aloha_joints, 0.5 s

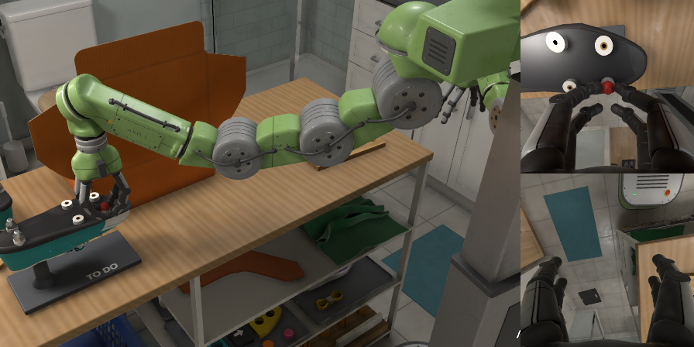R joints 24 -30 87 60 113 156 -1, 416 -343 113, 0 0 -100, 0 100 0, 126, tips 18 -74 147, 18 74 147, -18 74 147, -18 -74 147. L joints 60 56 8 52 101 165 135, 359 714 186, -7 -1 -100, 3 -100 1, 15, tips 19 16 147, 18 -15 147, -18 -14 146, -18 14 146. Torso joints 738. Base. Camera -639 887 982, 71 -38 -59, -47 -88 1
[1.054, 0.970, 0.145, 0.910, 1.765, 2.880, 2.348, 0.12, 0.019, 0.016, 0.147, 0.018, -0.015, 0.147, -0.018, -0.014, 0.146, -0.018, 0.014, 0.146, 0.413, -0.532, 1.510, 1.042, 1.973, 2.722, -0.010, 1.00, 0.018, -0.074, 0.147, 0.018, 0.074, 0.147, -0.018, 0.074, 0.147, -0.018, -0.074, 0.147, 0.738, 0.000, 0.000, 0.000]

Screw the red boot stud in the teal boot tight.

[1.053, 0.923, 0.208, 0.879, 1.933, 2.682, 2.001, 0.00, 0.019, 0.005, 0.143, 0.018, -0.001, 0.141, -0.018, -0.002, 0.141, -0.018, 0.001, 0.142, 0.412, -0.511, 1.448, 1.086, 1.964, 2.732, -0.019, 1.00, 0.018, -0.074, 0.147, 0.018, 0.074, 0.147, -0.018, 0.074, 0.147, -0.018, -0.074, 0.147, 0.745, 0.000, 0.000, 0.000]
